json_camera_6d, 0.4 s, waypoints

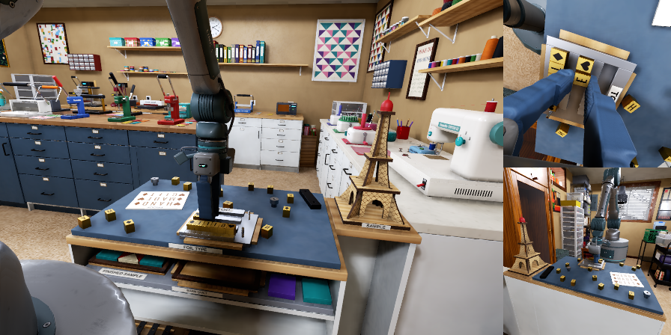R -97 106 621, -4 98 21, 16 -20 97, 21. Base. Camera 340, 3 -95 -30
{"arm": {"position": [-0.097, 0.106, 0.621], "rotation": [-0.986, -0.074, 0.147, 0.159, -0.198, 0.967], "gripper": 0.021}, "base": [0.000, 0.000, 0.000]}

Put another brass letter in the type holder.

{"arm": {"position": [-0.099, 0.109, 0.622], "rotation": [-0.986, -0.075, 0.147, 0.161, -0.231, 0.960], "gripper": 0.019}, "base": [0.000, 0.000, 0.000]}
